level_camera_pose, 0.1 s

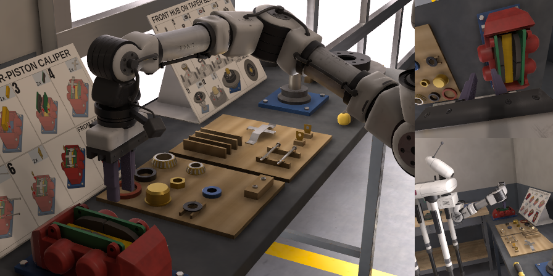R -145 523 1001, -1 100 0, -46 -1 -89, 32. Base. Camera 1536, 0 40 92, 100 0 0
R464631500499600500454499411032 B500500500

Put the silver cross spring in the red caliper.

R471631514500600500465500406032
